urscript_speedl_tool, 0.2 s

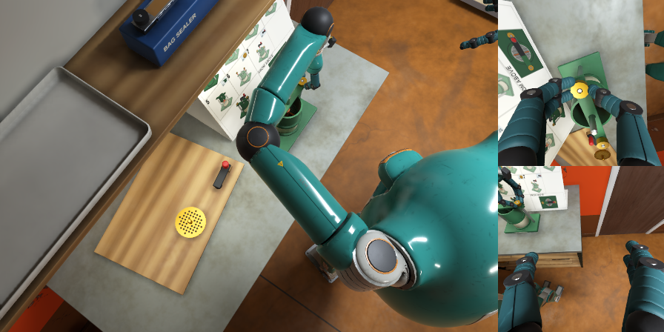R 565 735 603, -59 71 39, 56 0 83, 126, tips 0 -75 146, 12 74 147, -12 74 147. L 145 888 539, 1 100 0, 54 0 -84, 18, tips 0 18 145, 12 -16 146, -12 -18 146. Base. Camera 1048, -1 95 30, 100 1 0

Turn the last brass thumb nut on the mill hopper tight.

speedl(in_tool([0.000, 0.000, 0.000, 0.00, 0.00, 0.00]), a=5) # right
rq_move(0) # right
set_thumb([0.000, 0.000, 0.000]) # right
set_index([0.000, 0.000, 0.000]) # right
set_middle([0.000, 0.000, 0.000]) # right
speedl(in_tool([-0.008, 0.002, 0.000, 0.00, 0.00, 2.21]), a=5) # left
rq_move(247) # left
set_thumb([0.000, 0.000, 0.000]) # left
set_index([0.000, 0.000, 0.000]) # left
set_middle([0.000, 0.000, 0.000]) # left
set_base([0.000, 0.000, 0.00])
